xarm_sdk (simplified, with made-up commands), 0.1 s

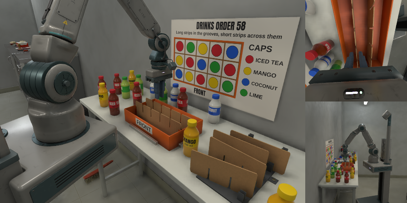R 454 -120 128, 0 0 -100, -95 32 0, 16. Base. Camera -226 -519 434, 77 50 -39, 53 -85 -2
arm.set_servo_cartesian([454.2, -120.4, 127.5, -180.0, 0.0, -108.9])
arm.set_gripper_position(124)
base.move(0.0, 0.0, 0.0)

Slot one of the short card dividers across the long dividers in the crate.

arm.set_servo_cartesian([437.2, -170.7, 139.4, -180.5, 0.2, -108.4])
arm.set_gripper_position(125)
